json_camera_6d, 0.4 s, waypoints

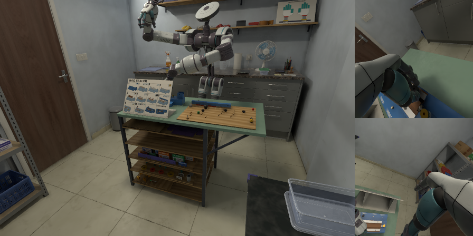R -247 -787 1526, 4 91 41, -62 34 -70, 119, tips 21 -14 152, 30 130 154, 6 130 155. L -86 -242 1713, 4 91 40, 64 29 -71, 14, tips 22 -41 153, 35 -74 154, 9 -76 154. Base. Camera 1395, -4 -91 -41
{"right": {"position": [-0.247, -0.787, 1.526], "rotation": [0.780, 0.230, -0.582, -0.625, 0.342, -0.702], "gripper": 0.119, "thumb": [0.021, -0.014, 0.152], "index": [0.030, 0.130, 0.154], "middle": [0.006, 0.130, 0.155]}, "left": {"position": [-0.086, -0.242, 1.713], "rotation": [0.765, -0.284, 0.578, 0.643, 0.287, -0.710], "gripper": 0.014, "thumb": [0.022, -0.041, 0.153], "index": [0.035, -0.074, 0.154], "middle": [0.009, -0.076, 0.154]}, "base": [0.000, 0.000, 0.000]}

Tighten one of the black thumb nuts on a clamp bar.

{"right": {"position": [-0.247, -0.787, 1.526], "rotation": [0.780, 0.229, -0.583, -0.625, 0.342, -0.702], "gripper": 0.119, "thumb": [0.021, -0.014, 0.152], "index": [0.030, 0.130, 0.154], "middle": [0.006, 0.130, 0.155]}, "left": {"position": [-0.088, -0.241, 1.712], "rotation": [0.999, -0.033, -0.021, -0.006, 0.404, -0.915], "gripper": 0.000, "thumb": [0.021, -0.053, 0.149], "index": [0.033, -0.066, 0.152], "middle": [0.008, -0.070, 0.151]}, "base": [0.000, 0.000, 0.000]}
